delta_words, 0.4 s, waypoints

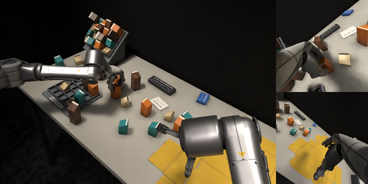R 191 567 389, 0 100 0, 60 0 80, 104, tips 9 -10 133, 25 112 135, 6 113 135, -11 113 131. L -75 764 918, 0 100 0, -67 0 -74, 35, tips 14 -23 134, 26 -74 136, 7 -74 135, -11 -43 71. Base. Camera 830, 3 65 76, 100 -5 0

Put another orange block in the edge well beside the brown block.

R right 0m500500500 L left 8 up 44 away 3 close 18t504463488i498517495m499517494r500500494
